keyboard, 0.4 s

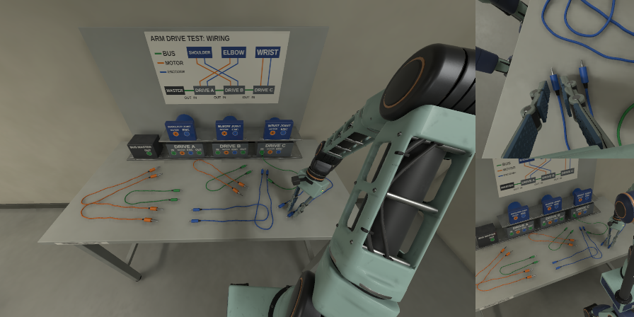R 233 626 373, -23 96 -17, -57 0 82, 22. Base. Camera 664, 0 67 74, 100 0 0

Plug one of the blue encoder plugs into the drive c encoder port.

> f10 i1 q1
